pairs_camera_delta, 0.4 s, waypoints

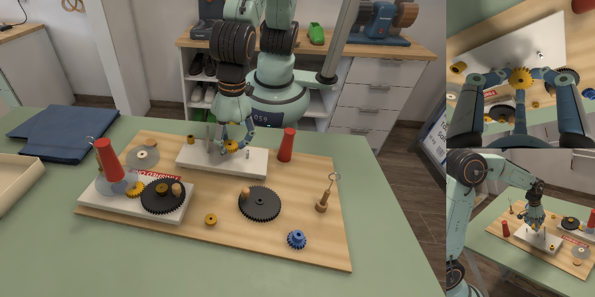R 18 -13 635, -1 77 64, 46 57 -68, 36, tips 0 -26 146, 22 14 146, -23 13 146. Base. Camera 1318, 1 -76 -65

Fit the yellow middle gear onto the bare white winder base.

position x=-23 y=-3 z=+29 rotation rx=+0.2 ry=-0.4 rz=+0.6 grip=-15 thumb thumb_x=+0 thumb_y=+15 thumb_z=-6 index index_x=-17 index_y=-10 index_z=-8 middle middle_x=+19 middle_y=-12 middle_z=-10 | base forward=+0 left=+0 turn_left=+0.0
